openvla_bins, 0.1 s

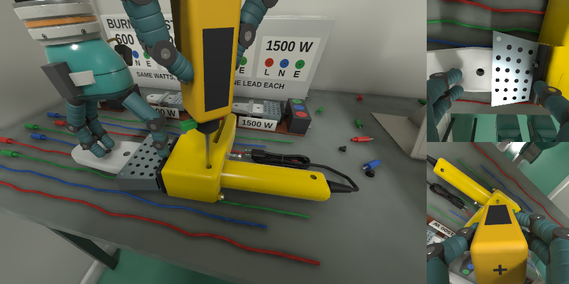R -5 -75 143, -2 77 64, -87 30 -39, 35, tips 0 -25 144, 12 27 146, -12 27 146. L -131 7 262, 8 77 64, 98 6 -19, 90, tips 0 54 146, 12 -53 147, -12 -53 147. Base. Head 14 40. Camera 245, 0 -77 -64

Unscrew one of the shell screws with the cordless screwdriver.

128 128 128 128 128 128 40 128 128 128 128 128 128 128 128 128 128 128 128 128 128 128 152 128 128 128 128 128 128 128 128 128 128 128 128 128 128
